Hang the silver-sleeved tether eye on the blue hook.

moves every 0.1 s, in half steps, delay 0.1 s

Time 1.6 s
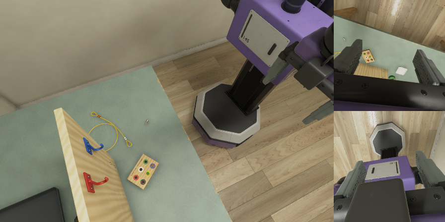C564 R539579388500600500445500583094e557569456 L561588298500600500555500416094e625573337

hold
B504500495
B514500481
B526499463
R488504497 L488504499 B537498447
B544498439
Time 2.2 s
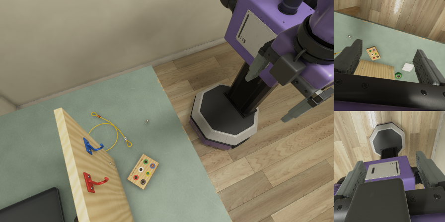C564 R529578391499600500453500588094e552569457 L542588300499600500546500411094e608573332

R491502502 L489502502 B546497437
B543498439
B536498450
B526499465
L508498500 B513499483
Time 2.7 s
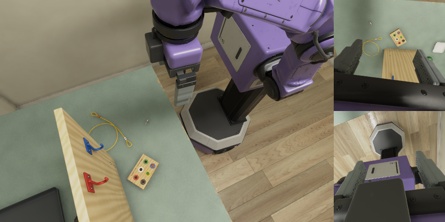C564 R505579401500600500472500596094e543569461 L499589309501600500528500404094e572573327

hold
L513496497
R509498498
hold
hold
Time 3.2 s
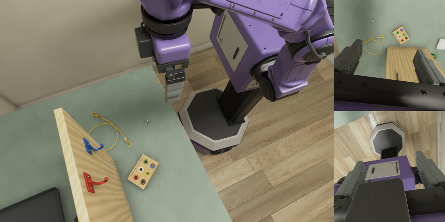C564 R506578401500600500472500596094e543569461 L500588309500600500528500404094e572573327

hold
hold
hold
hold
hold
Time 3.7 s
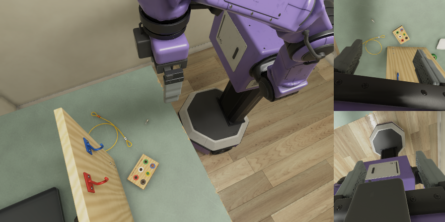C564 R505579401500600500472500596094e543569461 L500588309500600500527500404094e572573327

L485518501500506500500 B500500500
L475536501500514500497
L457566500500524500500
L443590499500532500492
L435608498500540500500
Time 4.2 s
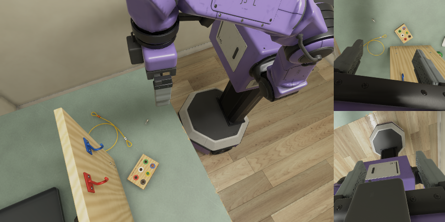C564 R505579401500600500472500596094e543569461 L494597309500600500517500401083e570574325

L435616498500544500490
L439618498500546502500
L445618500500548502489
L449616501500548502500
L451616501500548502490
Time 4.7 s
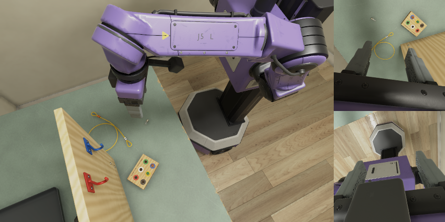C564 R505579401500600500472500596094e543569461 L482620309501600500486500401062e564578320

L453616500500546502500
L455618500500546502492e465534465
L459618499500548500500
L461620499502548500493
L463622500500548500500
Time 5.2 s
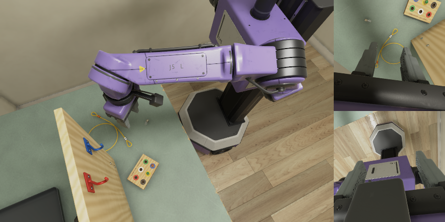C564 R505579401500600500472500596094e543569461 L473643309501600500455500411037e556585314

L463624500500546502500
L467628501500546502500
L469630501500546502500
L475620501500540502500
L480606499500534502500
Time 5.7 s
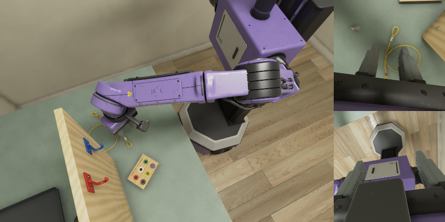C564 R505579401500600500472500596094e543569461 L467668309501600500430500429037e548594310

L486584499502526502500
L490562500502518500500
L494536501500512500500
hold
hold
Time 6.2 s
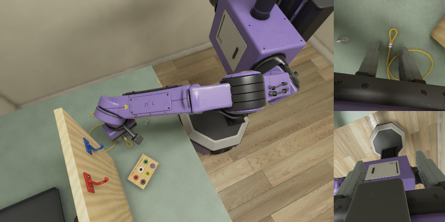C564 R505579401500600500472500596094e543569461 L465680309501600500421500439037e544600309

hold
hold
hold
L492526506502498500494
L483550511502496500490
L483562512
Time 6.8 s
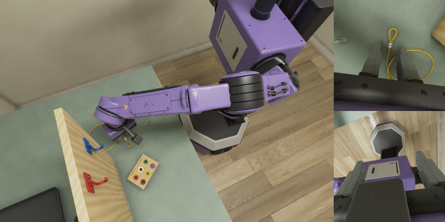C564 R505579401500600500472500596094e543569461 L464683309500600500421501438027e543601309

L486558509500498502500
L493542505
L498528502
L500514500
hold
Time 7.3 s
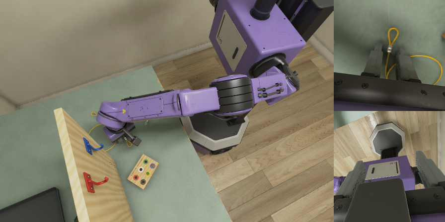C564 R505579401500600500472500596094e543569461 L462692310500600500422500438027e540605310

hold
L500502500500500500473
hold
hold
hold
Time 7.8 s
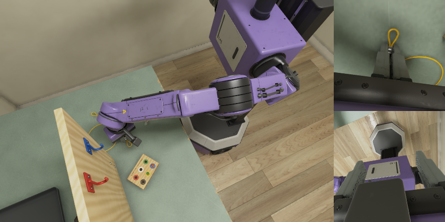C564 R505579401500600500472500596094e543569461 L462692310500600500422500438008e540605310

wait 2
L502484500e506498493
L502466500
L504436501498500498500
L506410499493500494500
L509386498486500489500
L511374496479502483500
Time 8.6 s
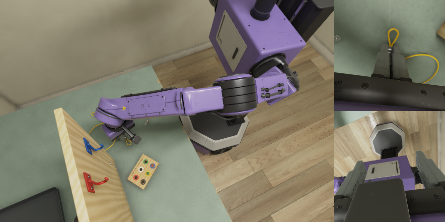C564 R505579401500600500472500596094e543570461 L462682310501600498422500438008e542601311

L513374495476518480500
L514380493473536482500
L512392491473552484500
L511402488473560486500
L511410486474564488500
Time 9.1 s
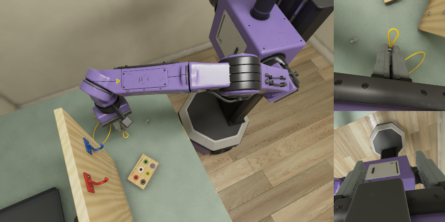C564 R505579401500600500472500596094e543570461 L465659309510598480411499454008e543594319

L509414486473566492500
L509418486475566494500e538464494
L509420486476566497500
L510422484476566499500
L510424484475566501500
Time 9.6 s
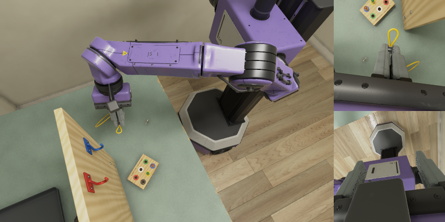C564 R505579401500600500472500596094e543569461 L467642306501592461400500498008e551587318

L512424482476566505500
L513424480478566505500
L515426479480568508500
L516428475479568510500e581496430
L519430470481568512500e586510419
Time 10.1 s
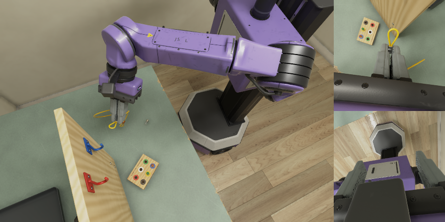C564 R505579402500600500472500596094e543569461 L469627302477585452410500543008e565582309

L521434464482566514500e585524413
L522440456484566515500e587540407
L520448447486566515500
L513462441491562510500
L505476440494554507500
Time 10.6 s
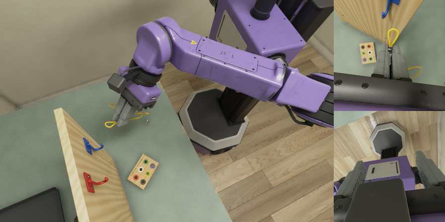C564 R505579401500600500472500596094e543569461 L473615294449576460438500579008e582590291

L495490448497540503500
L489498459498526502500
L490502473
hold
hold
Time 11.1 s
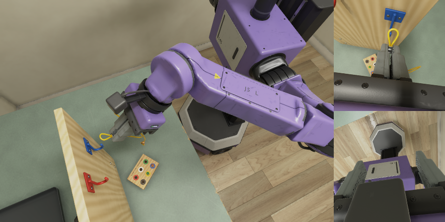C564 R505579401500600500472500596094e543569461 L472613285440574472458500591008e584596285

hold
hold
hold
hold
hold
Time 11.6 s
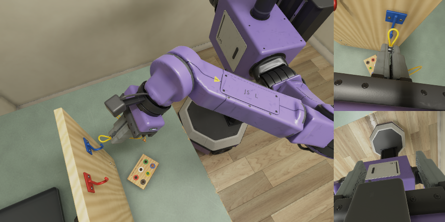C564 R505579401500600500472500596094e543569461 L472613285439574472458500591008e584597285

hold
hold
hold
hold
hold
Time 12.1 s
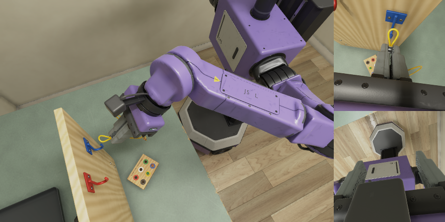C564 R505579401500600500472500596094e543569461 L472613285439574472458500591008e584597285

hold
hold
L494508499500502500500
L488518497
L485526495
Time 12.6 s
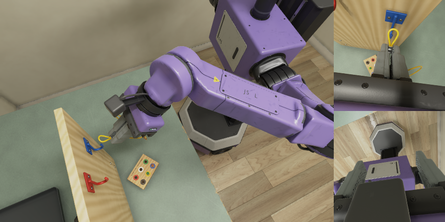C564 R505579401500600500472500596094e543569461 L471614285439574472459500591008e584597285

L483532492
L487534495500500502500
L489534495499500506500
L491534496495500515500
L489534493488500524500
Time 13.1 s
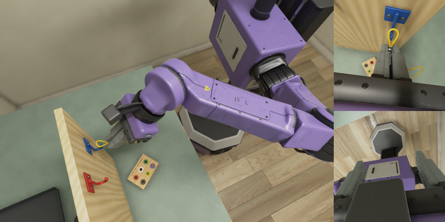C564 R505579401500600500472500596094e543569461 L469621283437572471459500591008e584599283

L487534493484500533500
L487530495482500541500e530548468
L487526495482502543500e528552467
L486522497482502543500e523554470
L486518497480502543500
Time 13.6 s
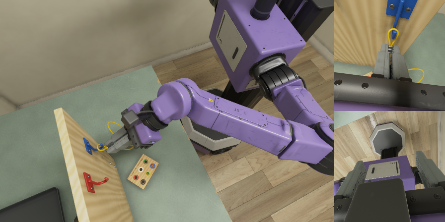C564 R505579401500600500472500596094e543569461 L466627282421550464458500591008e589608277

L486516497483502539500
L488510497484502533500
L492504498488500526500
hold
hold
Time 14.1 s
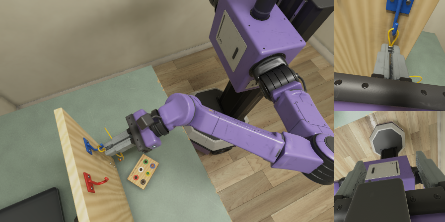C564 R505579401500600500472500596094e543569461 L464629281413529461459500591008e591614274

hold
hold
L500500500
hold
hold
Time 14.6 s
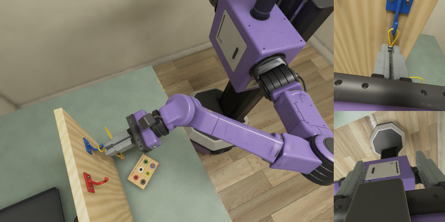C564 R505579401500600500472500596094e543569461 L464629281413528460459500591008e591615274

hold
hold
hold
hold
hold
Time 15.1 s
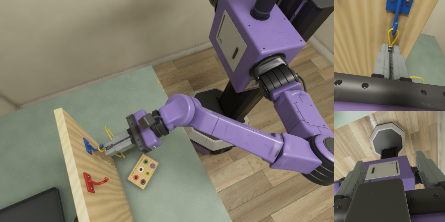C564 R505579401500600500472500596094e543569461 L464629281413528460459500591008e591615274

hold
L500500500500500500526
hold
hold
hold
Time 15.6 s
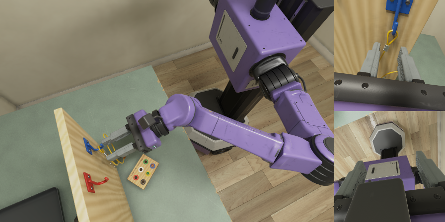C564 R505579401500600500472500596094e543569461 L464629281413528460459500591034e591615274

L503500503
L518494510
L539486519500500500516
L569472532
L591458541500500500525e557552484
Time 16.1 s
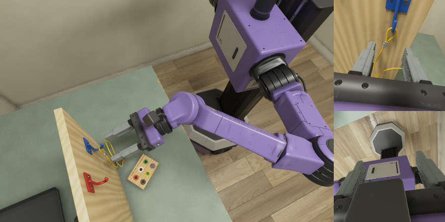C564 R505579401500600500472500596094e543569461 L469627284413528460459500591050e594617274

L602446546e553566483
L601440543500500500519e544564487
L582446535
L560456526
L535472516
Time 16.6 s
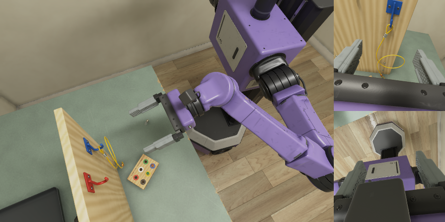C564 R505579401500600500472500596094e543569461 L486617292412528461459500591094e603627271

L519484508
hold
hold
hold
L500500500
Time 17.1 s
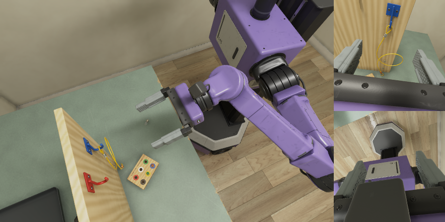C564 R505579401500600500472500596094e543569461 L489615293412528461459500591094e604627271

hold
hold
hold
hold
hold
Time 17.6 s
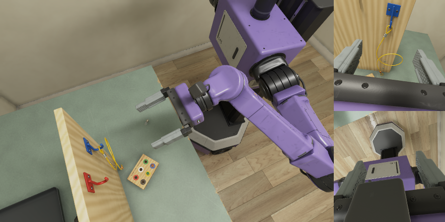C564 R505579401500600500472500596094e543569461 L489615292412528460459500591094e604627271

hold
hold
hold
hold
hold
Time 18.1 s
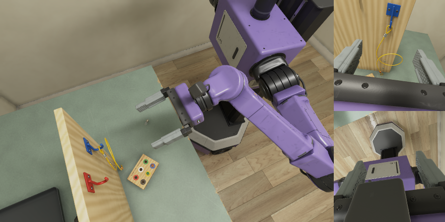C564 R505579401500600500472500596094e543569461 L489615292412528460459500591094e604627271

hold
hold
